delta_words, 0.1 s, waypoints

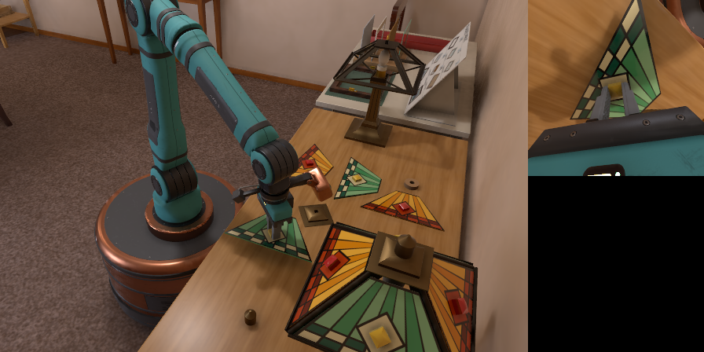R 33 744 716, 2 100 4, -37 -3 93, 21. Base. Camera 809, 1 62 78, 100 -1 0

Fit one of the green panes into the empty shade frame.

R right 40 up 40 away 50 tipaway 6 tipright 3 close 21 B500500500
